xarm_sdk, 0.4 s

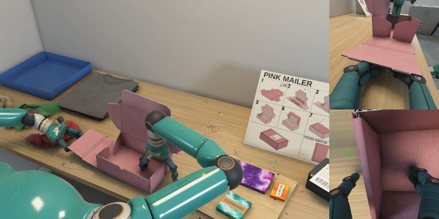R 481 -132 26, 3 2 -100, 3 100 2, 112, tips 0 -65 146, 12 64 147, -12 64 147. L 470 211 31, 19 -87 -45, -98 -21 0, 16, tips 0 17 145, 12 -16 147, -12 -16 147. Base. Camera -320 -630 954, 71 41 -57, 47 -88 -4
right.set_servo_cartesian([481.3, -132.4, 25.6, 178.6, 1.4, 178.1])
right.set_gripper_position(756)
right.move_thumb(0.0, -65.2, 145.7)
right.move_index(11.5, 64.0, 146.9)
right.move_middle(-11.5, 64.0, 146.7)
left.set_servo_cartesian([469.8, 210.9, 31.0, 179.9, -63.2, -77.6])
left.set_gripper_position(106)
left.move_thumb(0.0, 16.7, 145.4)
left.move_index(11.5, -16.4, 146.7)
left.move_middle(-11.5, -15.8, 146.8)
base.move(0.0, 0.0, 0.0)

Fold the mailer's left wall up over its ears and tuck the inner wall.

right.set_servo_cartesian([468.7, -126.4, 25.9, 179.4, 0.6, 178.0])
right.set_gripper_position(755)
right.move_thumb(0.0, -65.1, 145.8)
right.move_index(11.5, 63.6, 146.8)
right.move_middle(-11.5, 63.6, 146.5)
left.set_servo_cartesian([469.8, 210.9, 31.1, 179.9, -63.2, -77.6])
left.move_thumb(0.0, 16.8, 145.4)
left.move_index(11.5, -16.4, 146.8)
left.move_middle(-11.5, -16.0, 146.7)
